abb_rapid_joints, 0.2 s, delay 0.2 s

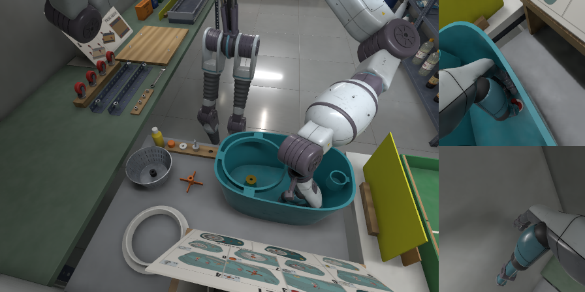R joints 75 14 -27 119 10 -102 99, 725 -34 779, 68 60 -43, 70 -71 11, 119, tips 21 -14 152, 30 130 154, 6 130 155. L joints 41 55 -48 89 47 -87 125, 605 456 39, 6 -38 -92, 13 -91 38, 24, tips 20 -34 153, 34 -79 154, 9 -78 154. Torso joints 551. Camera 973 385 749, -57 -26 -78, -38 92 -2
T_ROB_R: MoveAbsJ [74.6,13.9,-26.8,119.2,10.3,-102.2,99.4], vmax, fine, tool0;
T_ROB_R: g_MoveTo 119.0;
T_ROB_R: Set_thumb [21.3,-13.6,151.9];
T_ROB_R: Set_index [29.9,129.6,153.6];
T_ROB_R: Set_middle [5.8,130.3,154.5];
T_ROB_L: MoveAbsJ [40.5,54.8,-47.7,89.5,47.3,-86.8,125.3], vmax, fine, tool0;
T_ROB_L: g_MoveTo 23.9;
T_ROB_L: Set_thumb [19.7,-34.2,153.4];
T_ROB_L: Set_index [33.8,-78.6,154.4];
T_ROB_L: Set_middle [9.1,-78.3,154.4];
Set_torso [551.2];

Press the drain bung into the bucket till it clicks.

T_ROB_R: MoveAbsJ [75.1,13.6,-27.0,118.7,10.1,-102.1,99.4], vmax, fine, tool0;
T_ROB_R: Set_thumb [21.2,-13.5,151.9];
T_ROB_L: MoveAbsJ [40.6,53.8,-48.2,87.9,46.4,-86.4,125.1], vmax, fine, tool0;
T_ROB_L: g_MoveTo 8.2;
T_ROB_L: Set_thumb [26.6,-49.0,152.0];
T_ROB_L: Set_index [33.8,-79.0,154.5];
T_ROB_L: Set_middle [9.1,-78.9,154.3];
Set_torso [550.0];
